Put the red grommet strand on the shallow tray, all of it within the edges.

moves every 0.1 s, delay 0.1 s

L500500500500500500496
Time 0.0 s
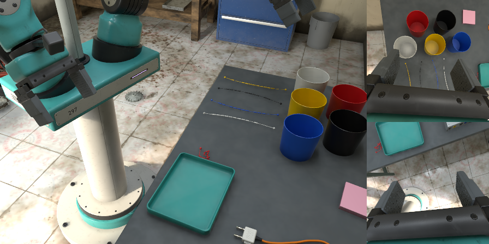C540 R445593367546584469448497415094 L572581446552574457439497421094

L495503496
L488509490499501499495
L481515484499503498500
L475521479499504498496
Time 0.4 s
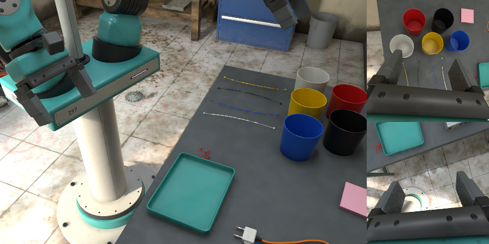C540 R445593367546584469448497415094 L567584442552573456438497422085

L471523475498504498500
L468525474498504498495
L466527472498504498500
L466527471498504498496
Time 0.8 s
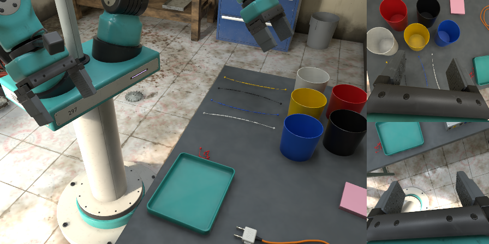C540 R445593367545584469448497415094 L553595431552570451433498426076

L467526472497504497500
L467526472497504497495
L466527472498505498500
L466528472498505498496
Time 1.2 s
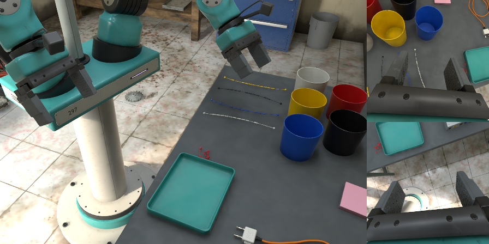C540 R445593367545584469448497415094 L538607418551566446429498430067

L467527472498504497500
L467527472498504497496
L467528473498504498500
L468529473498504498495
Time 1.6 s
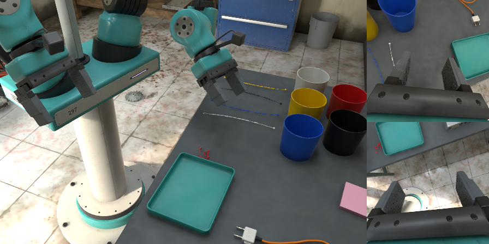C540 R445593367545584469448497415094 L524619406551563441424499434059

L470528475498504497500
L474526479499503498500
L480521484499502499500
L485517488
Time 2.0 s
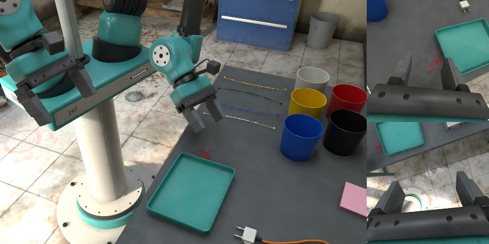C540 R445593367545584469448497415094 L513629397550560438422500438054

L490511492
hold
hold
hold
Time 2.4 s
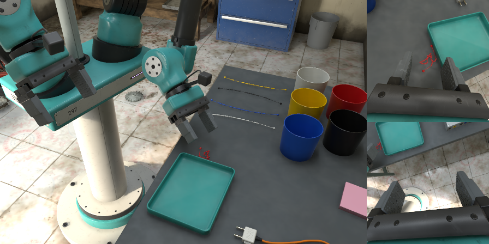C540 R445593367546584469448497415094 L510633394550560437421500438054

hold
L500501500500500500474
L500503500
L501504500
L501504500
L501505500
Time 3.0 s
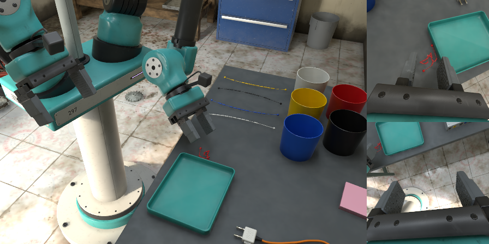C540 R445593367546584469448497415094 L510634394550560437421500438034

L500505499
L500505499500499500500
L500505500
L501505500
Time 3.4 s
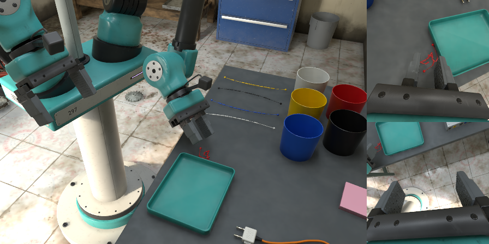C540 R445593367546584469448497415094 L510636394550560437422500437028

L501505500
L500505499
L500505499
L501505500500499500500
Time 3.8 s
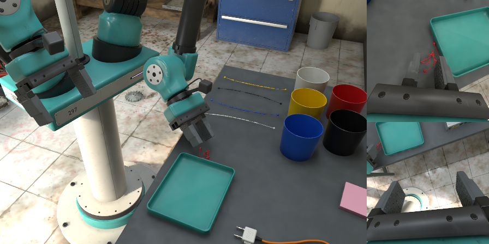C540 R445593367546584469448497415094 L511639394550560437422500437028

L501505500
L500505500
L500505500
L500505500
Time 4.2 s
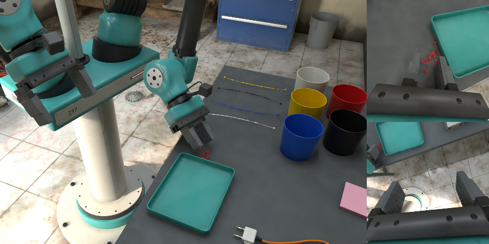C540 R445593367546584469448497415094 L511641394551560438423500437028

L500505500
L500505500
L500505500
L500505500
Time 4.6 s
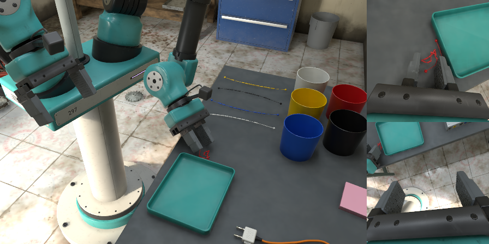C540 R445593367546584469448497415094 L511643394551560438423500437028

L500500500
hold
hold
hold
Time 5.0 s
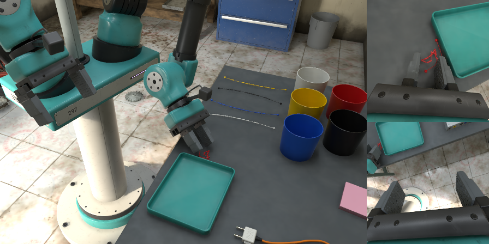C540 R445593367546584469448497415094 L511643394551560438423500437028

hold
hold
L500500500500500500472
hold
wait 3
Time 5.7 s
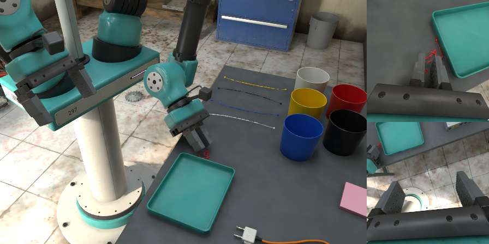C540 R445593367546584469448497415094 L511643394551560438423500437006

hold
hold
hold
L500492500
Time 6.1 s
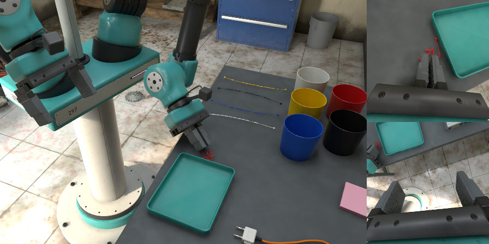C540 R445593367546584469448497415094 L511643394551560438423500437004

L500483499
L499473498
L500465498
L500458497500501500500
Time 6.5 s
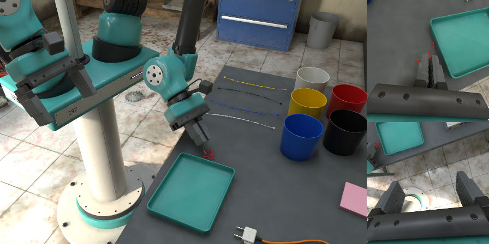C540 R445593367546584469448497415094 L511636393551560438423500437004

L499455494500502500500
L497455487500503500500
L497459480500503500500
L495466471499503499500
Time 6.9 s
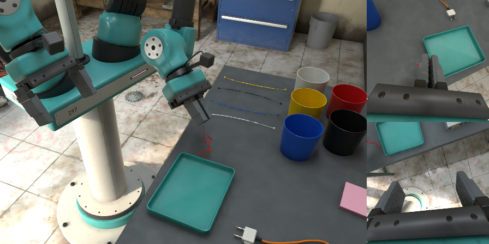C540 R445593367546584469448497415094 L510618390549560436421500439004

L494475464499503499500
L493485461
L492492461499502500500
L493498465499503500500
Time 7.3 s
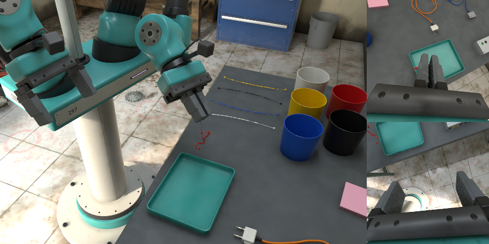C540 R445593367545584469448497415094 L508606376547559434419500442004

L495500470
L496501478500501499500
L497501485500501499500
L499501493
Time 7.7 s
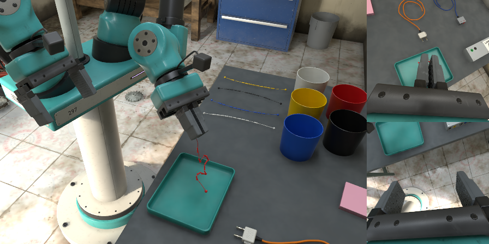C540 R445593367545584469448497415094 L505605362545559433417500444004

L500500498
hold
L500500500
hold
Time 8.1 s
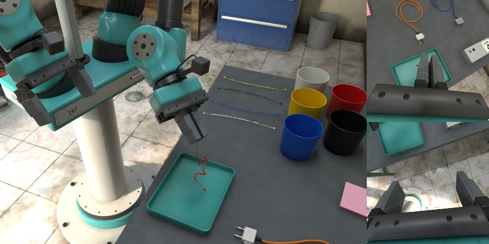C540 R445593367546584469448497415094 L505606361545558432417500445004

L500503500
L499511501
L499521501499500500500
L498528502
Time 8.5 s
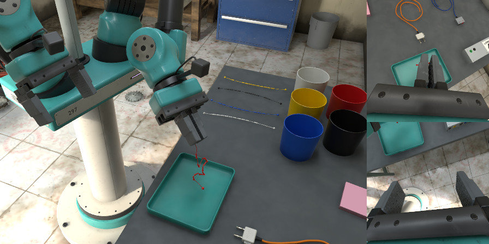C540 R445593367546584469448497415094 L505608361545558433417500445004

L497531503
L496533504
L496533505
L495533505
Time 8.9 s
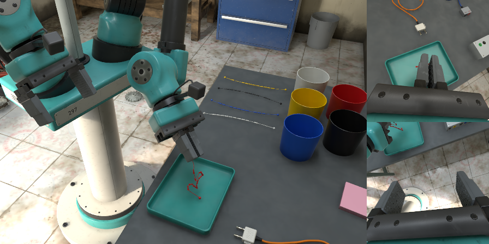C540 R445593367546584469448497415094 L504621362545558432417500445004

L494532505
L495527505
L496522504
L497517503
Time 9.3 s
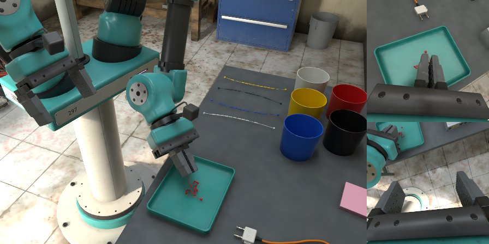C540 R445593367546584469448497415094 L501634364545558432417500445004

L498511502
L499506501
hold
hold
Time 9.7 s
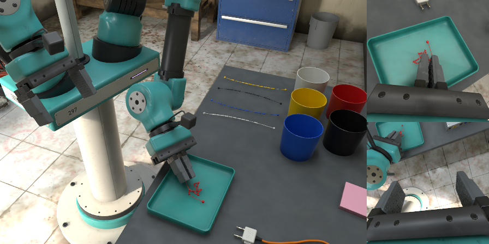C540 R445593367546584469448497415094 L500640365545558432417500445004

L500500500500500500514
hold
hold
hold
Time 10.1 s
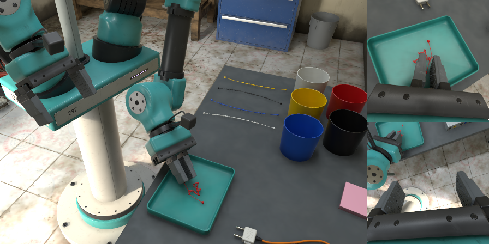C540 R445593367546584469448497415094 L500640365545558432417500445016

L500500500500500500505
L500494500
L500484501500500500511
L499474503
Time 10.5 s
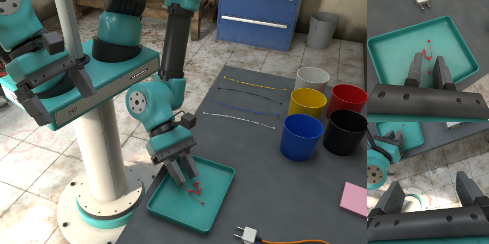C540 R445593367546584469448497415094 L500639365545558432417500445023

L497466506500500500513
L493462510
L490464514500500500512
L488466519
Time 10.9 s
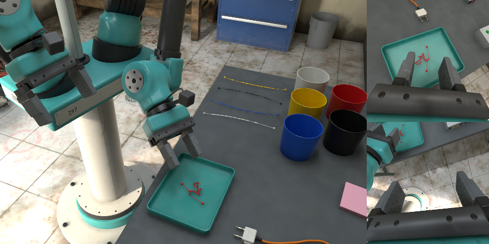C540 R445593367546584469448497415094 L499625368545558432417500445045

L486469522500500500512
L487474520
L491481515
L494488509
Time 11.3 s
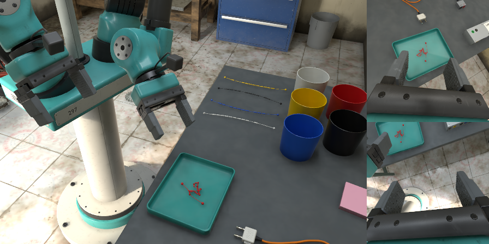C540 R445593367546584469448497415094 L493612376545557432417500445065

hold
hold
hold
hold
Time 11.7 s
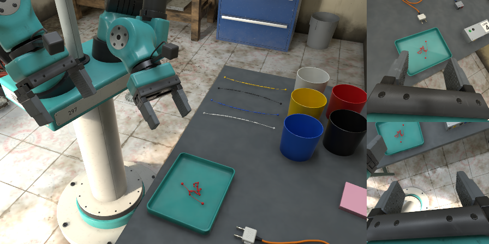C540 R445593367546584469448497415094 L492609379545558432417500445065

hold
hold
hold
hold
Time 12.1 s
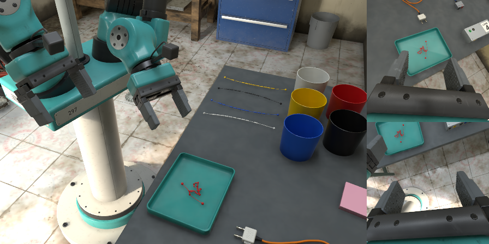C540 R445593367546584469448497415094 L492609379545558432417500445065

hold
hold
hold
hold
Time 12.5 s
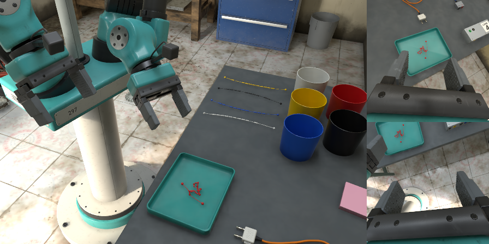C540 R445593367546584469448497415094 L492609379545558432417500445065

hold
hold
hold
hold
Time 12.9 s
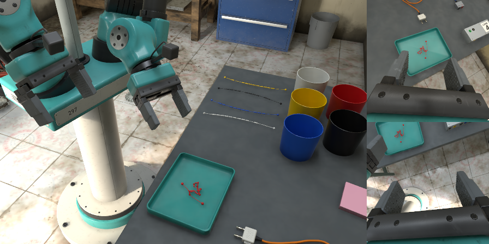C540 R445593367546584469448497415094 L492609379545558432417500445065

hold
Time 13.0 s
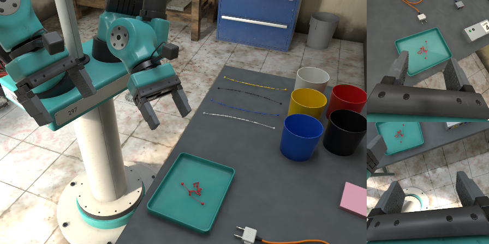C540 R445593367546584469448497415094 L492609379545558432417500445065

hold
hold
hold
hold
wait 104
done
